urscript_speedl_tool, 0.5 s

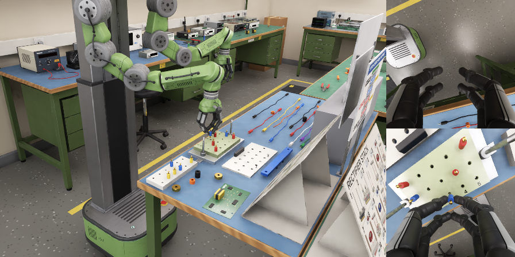R 86 602 1256, 0 100 0, -91 -1 -41, 8, tips 19 -11 146, 18 13 146, -18 6 144, -18 -6 144. L 190 552 1851, 0 100 0, 84 0 55, 30, tips 18 23 146, 18 -23 147, -18 -23 147, -18 23 147. Base. Camera 1472, 1 43 90, 100 -3 0

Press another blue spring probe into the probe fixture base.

speedl(in_tool([-0.002, -0.003, 0.005, 0.00, 0.00, 0.00]), a=5) # right
rq_move(255) # right
set_thumb([0.000, 0.006, -0.002]) # right
set_index([0.002, -0.008, -0.004]) # right
set_middle([0.000, -0.009, -0.004]) # right
set_ring([0.000, 0.008, -0.004]) # right
speedl(in_tool([0.000, -0.001, 0.000, 0.00, 0.00, 0.00]), a=5) # left
rq_move(194) # left
set_thumb([0.000, 0.000, 0.000]) # left
set_index([0.000, 0.000, 0.000]) # left
set_middle([0.000, 0.000, 0.000]) # left
set_ring([0.000, 0.000, 0.000]) # left
set_base([0.000, 0.000, 0.000])
